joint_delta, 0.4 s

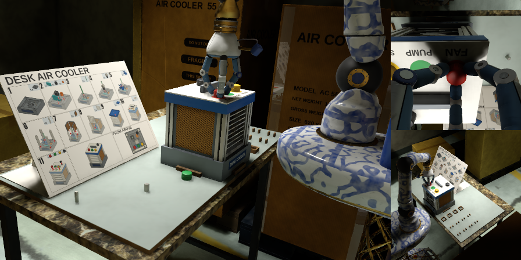R joints -4 6 29 117 -3 58 -25, 366 190 248, 0 0 -100, 50 87 0, 25, tips 0 -19 146, 17 11 146, -19 11 146. Torso joints 540. Base. Camera -36 998 437, 48 -82 -32, -85 -52 6

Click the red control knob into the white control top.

R501494500495504510496523t500489500i511506500m491505500
